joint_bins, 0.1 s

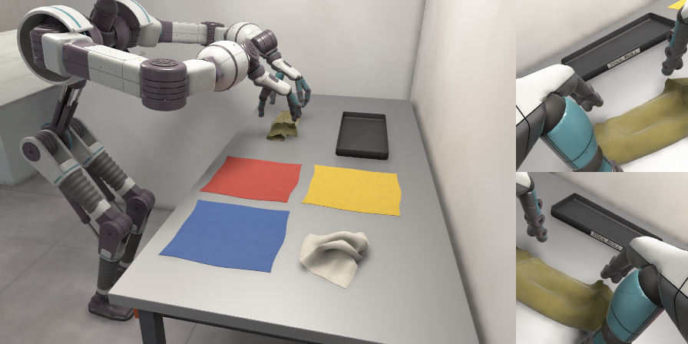R joints 114 25 -90 109 49 -77 88, 722 112 938, -2 16 -99, 100 5 -1, 103, tips 22 -3 153, 30 119 157, 6 121 154. L joints 97 67 -69 115 59 -62 53, 729 278 938, 0 -16 -99, -100 4 -1, 104, tips 22 5 153, 29 -119 157, 6 -121 154. Torso joints 405. Base. Camera 1013 -1356 1435, -22 87 -44, 97 24 0

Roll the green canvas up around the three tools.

127 127 128 128 127 127 129 212 128 128 128 128 129 128 128 128 128 127 128 128 128 127 128 129 216 128 127 128 128 126 129 128 128 128 128 128 128 128
